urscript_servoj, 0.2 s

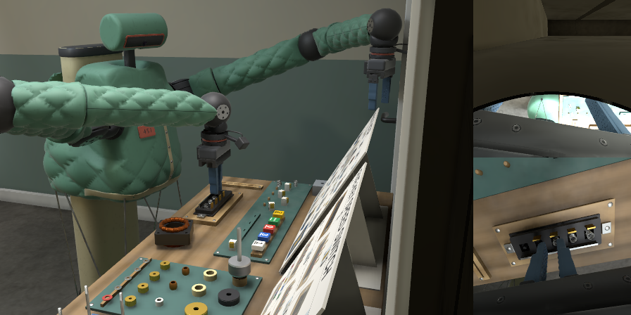R joints 122 58 -115 131 -77 81 -125, 572 -241 52, 0 0 -100, 23 -97 0, 16. L joints 115 29 -99 78 -70 98 -131, 880 124 247, 0 0 -100, 0 -100 0, 110. Torso joints 485. Camera 1259 -1222 491, -51 81 -29, 85 53 -1
servoj([2.1303, 1.0174, -2.0122, 2.2894, -1.3357, 1.4206, -2.1807]) # right
rq_move(218) # right
servoj([2.0055, 0.5069, -1.7228, 1.3603, -1.2203, 1.7073, -2.2921]) # left
rq_move(0) # left
set_torso([0.485])

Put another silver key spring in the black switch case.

servoj([2.1290, 0.9312, -2.0038, 2.2558, -1.3090, 1.3923, -2.1405]) # right
rq_move(210) # right
servoj([2.0043, 0.5073, -1.7230, 1.3596, -1.2206, 1.7065, -2.2933]) # left
